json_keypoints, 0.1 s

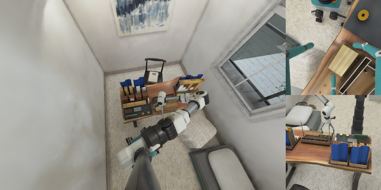R 250 -421 823, -21 5 -98, 93 -30 -22, 127, tips 0 -70 200, 60 35 200, -60 35 200. Base. Camera 27 -44 2011, 39 -22 -89, -50 -86 0
{"arm": {"points": [275.7, -427.6, 940.5, 182.1, -398.8, 839.6, 318.1, -443.2, 807.3], "thumb": [0.0, -69.9, 199.7], "index": [60.3, 35.0, 199.6], "middle": [-60.1, 35.0, 199.7]}, "base": [0.0, 0.0, 0.000]}

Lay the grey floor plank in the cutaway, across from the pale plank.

{"arm": {"points": [295.3, -393.1, 953.2, 200.9, -364.2, 852.5, 338.0, -408.7, 819.8], "thumb": [0.0, -70.2, 199.7], "index": [61.1, 35.1, 199.6], "middle": [-60.8, 35.1, 199.7]}, "base": [0.0, 0.1, 0.000]}
